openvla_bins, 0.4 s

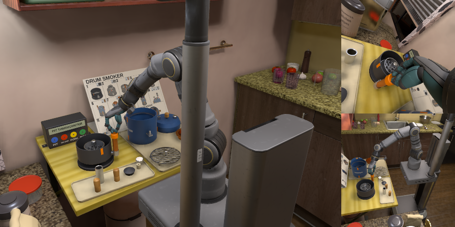R -228 68 1172, 0 91 43, -98 -8 16, 2, tips 13 33 103, 20 47 105, 5 47 104. Base. Camera 718, 0 -90 -43

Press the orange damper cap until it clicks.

128 136 131 128 128 128 24 128 128 128 128 129 128 128 128 128 128 128 128
